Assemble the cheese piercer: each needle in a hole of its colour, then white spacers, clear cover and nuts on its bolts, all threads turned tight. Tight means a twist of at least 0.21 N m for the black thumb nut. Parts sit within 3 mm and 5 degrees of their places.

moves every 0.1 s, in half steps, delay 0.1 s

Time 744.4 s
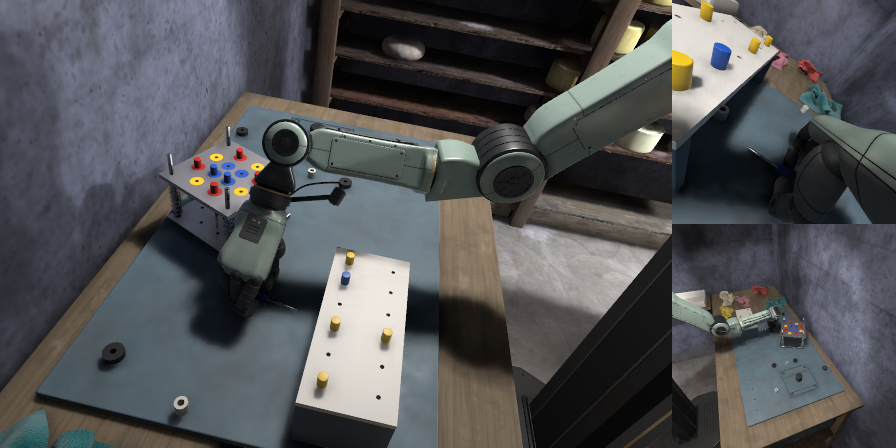C541 R485651372500600500461500408011t522535628i523578630m508552590r487549579e577589396

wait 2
Rt500503500i500497500
Rt500505500i500495500
hold
Ri500495500
Ri500495500
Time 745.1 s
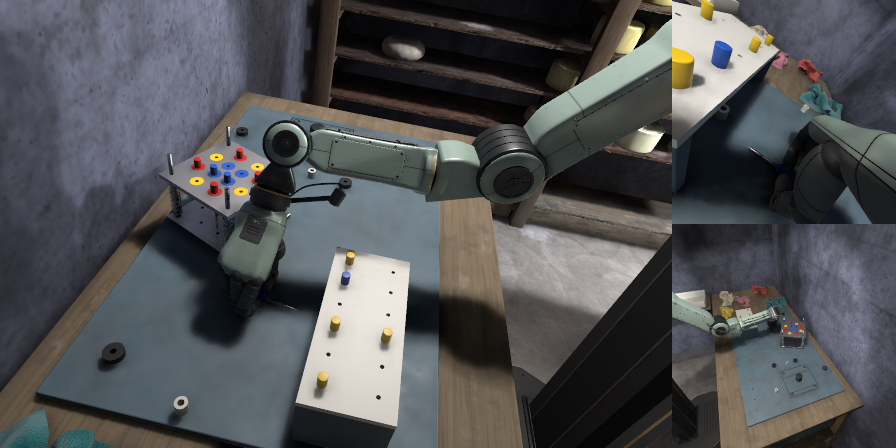C541 R485651372500600500461500408005t522539629i524574630m508552590r487549579e578590396

Rt500501500i500495500
Rt500502500i500495500
Rt500504500i500499500
Rt500501499i500499499
Rt501502498i501497498m500500497r500500497
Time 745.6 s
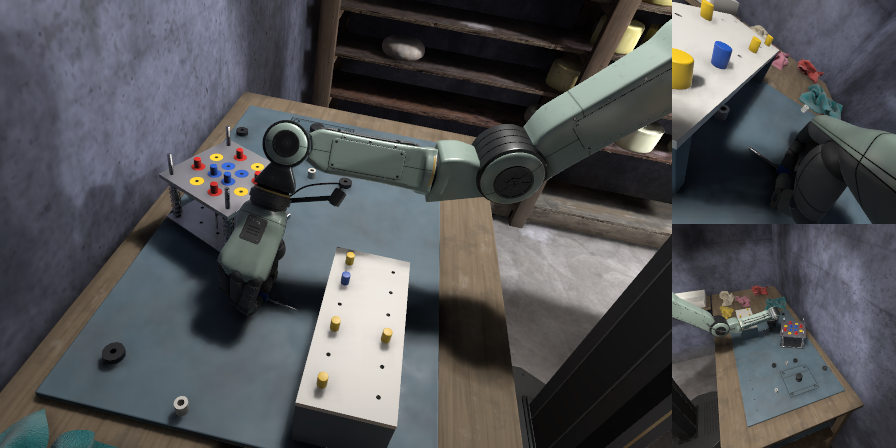C541 R485651372500600500461500408001t522541629i524568631m508552590r487549579e578590396

R500496500m500500496r500500496
R500486500t501503499i501496499m500500496
R500480500m500500496r500500497
R500478500t500504499m500500496r500500497
R500474500m500500496r500500497
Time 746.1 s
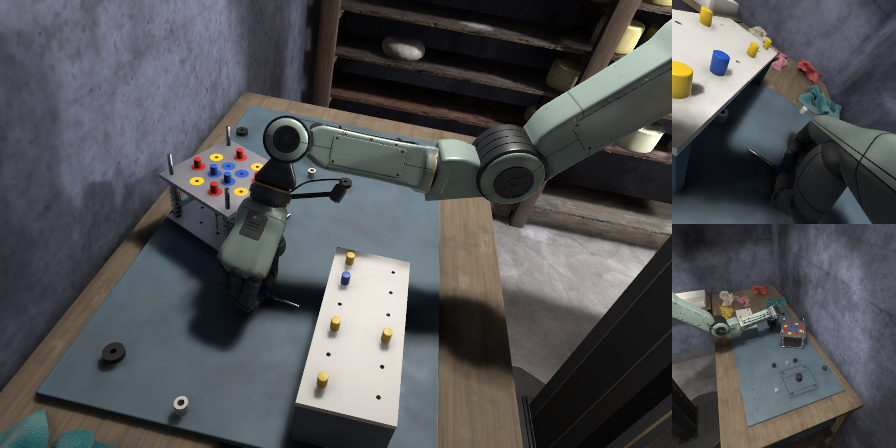C541 R485649372500600500461500408000t522540628i525567631m508552585r487549575e578590396

R500468500500502500500i500496498m500500496r500501497
R500470500500504500500
R500480497499506498500m500501497r500501498
R500498497499508498500
R500524500500508500500r499501498
